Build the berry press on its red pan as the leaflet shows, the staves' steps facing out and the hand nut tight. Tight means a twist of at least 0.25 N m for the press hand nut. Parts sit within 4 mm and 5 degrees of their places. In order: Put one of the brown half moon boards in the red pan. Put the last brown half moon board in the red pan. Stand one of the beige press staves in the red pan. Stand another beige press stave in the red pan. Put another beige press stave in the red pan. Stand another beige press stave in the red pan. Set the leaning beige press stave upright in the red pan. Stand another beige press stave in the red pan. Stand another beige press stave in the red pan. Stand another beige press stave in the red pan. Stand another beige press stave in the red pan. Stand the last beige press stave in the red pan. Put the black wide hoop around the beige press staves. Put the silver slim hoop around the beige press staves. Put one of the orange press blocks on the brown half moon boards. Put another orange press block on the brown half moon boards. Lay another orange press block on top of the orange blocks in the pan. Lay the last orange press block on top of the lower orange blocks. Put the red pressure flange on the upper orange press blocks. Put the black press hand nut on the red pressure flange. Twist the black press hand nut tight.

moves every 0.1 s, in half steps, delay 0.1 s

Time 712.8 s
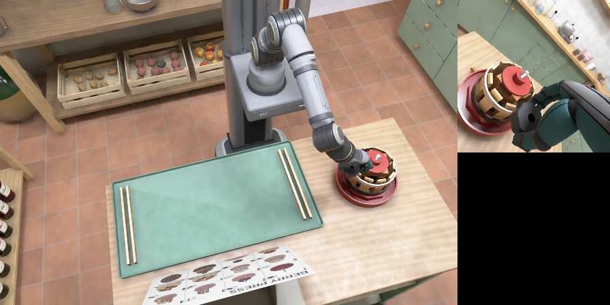C557 R579734381500600500600500499042t513511604i520565605m505565605e529660448

R598460550500492500500
R588474546
R561500530
R532522518
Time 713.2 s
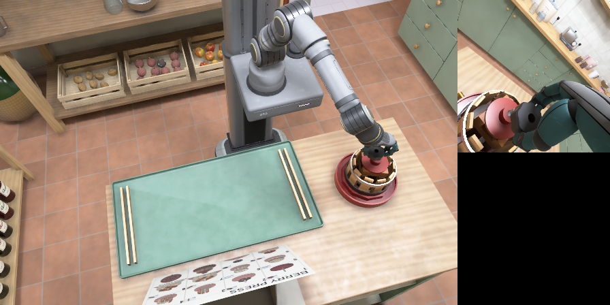C557 R596727389500600500600500503042t513511604i520565605m505565605e534659452

R511526506
hold
hold
Rt500515498i500493499m499493499
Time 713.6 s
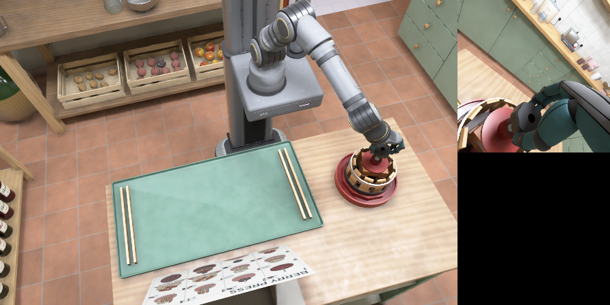C557 R600730392500600500600500503042t513511604i520565605m505565605e535659452

hold
hold
hold
R497504499
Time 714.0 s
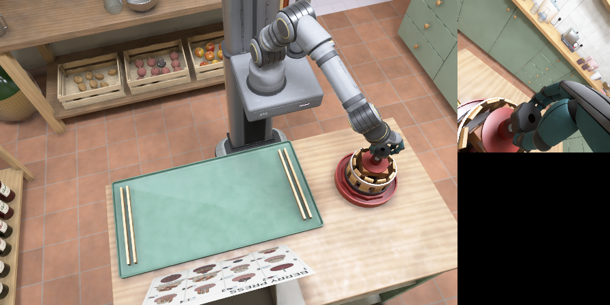C557 R600730392500600500600500503042t513511604i520565605m505565605e535659451

R497508499
R497512499
R499514498
R499514498
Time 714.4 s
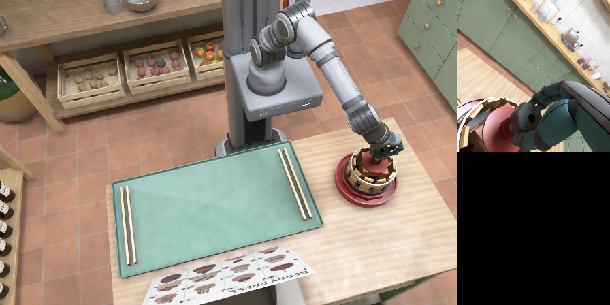C557 R600732392500600500600500503042t513511604i520565605m505565605e535659451

R497514499
hold
hold
hold
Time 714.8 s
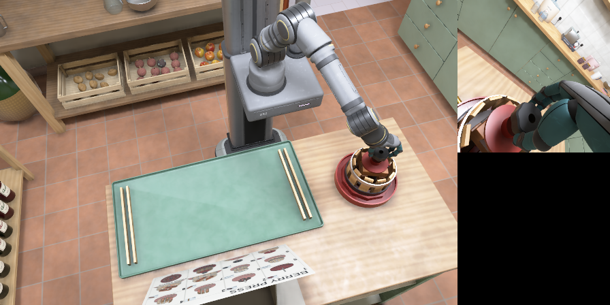C557 R600734391500600500600500503042t512511604i520565605m505565605e535660450

R499502498502538499500
R499502498503578501500
R497502499501608502500
R497504499501620502500
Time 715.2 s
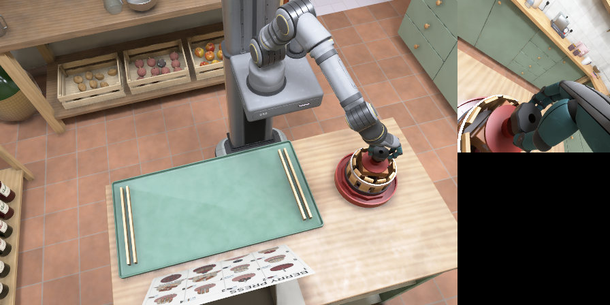C557 R600734391500600501598501479042t512511604i520565605m505565605e535658453

R497504499498618501500
R497504499497614499500
R497504499497610499500t503514498m500492499e563500570
R497502499499610498500
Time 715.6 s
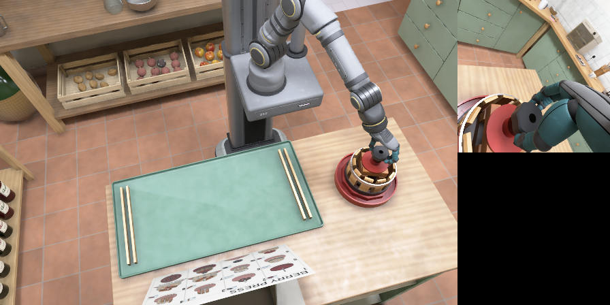C557 R600734391499600501565501424041t512512604i520565605m505566605e539654465

R499502498498614501500
R499500498498620501500
R499500498496624501500
R499500498496624501500
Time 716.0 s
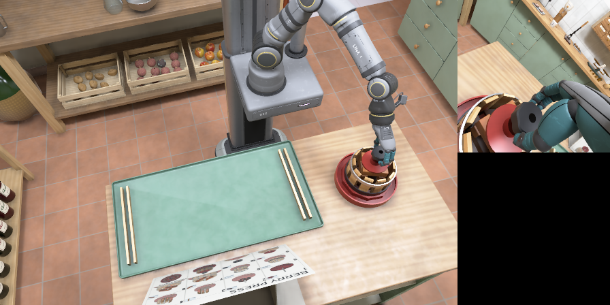C557 R599734391500600502506502400042t512512604i520565605m505566606e552656475

R499500498497624503500
R499500498497624503500
R497500499499626503500
R498500501499624503500
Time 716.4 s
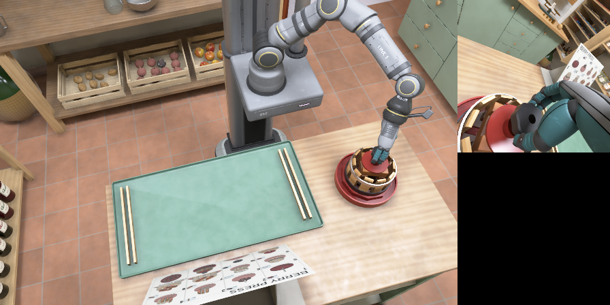C557 R599734391500600501441501419042t512511604i520565605m505565606e567668477

R498500501499604503500
R498500501501566502500
Rt505515498i499494500
hold
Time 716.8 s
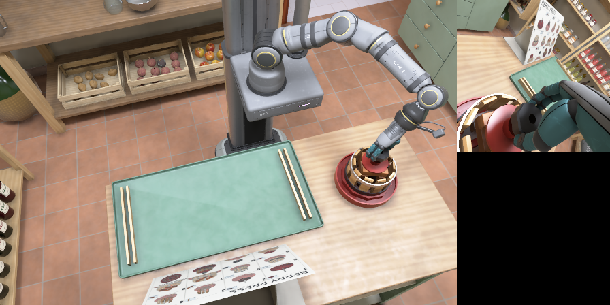C557 R599734391500600500408500460042t512511604i520565605m505565606e575681467

R499500498
hold
hold
Rt502511499i499495499m500494499
Rt501504500i500498500m500498500
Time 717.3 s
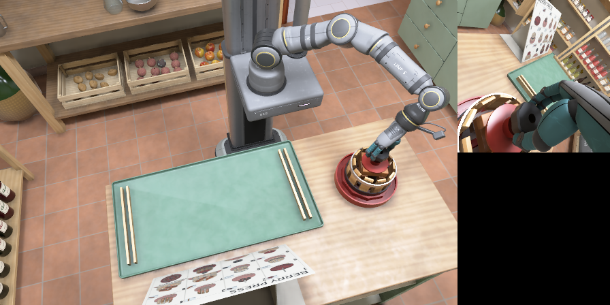C557 R599734392500600501407500463043t513510604i520566606m505566606e575682466

Rt500499500i500501500m500501500
Rt500499500i500501500m500501500
Rt500498500i500502500m500502500
Rt500498500i500502500m500502500
Rt500495500i500506500m500507499
Rt500490500i500511500m500511499
Rt500493500i500509500
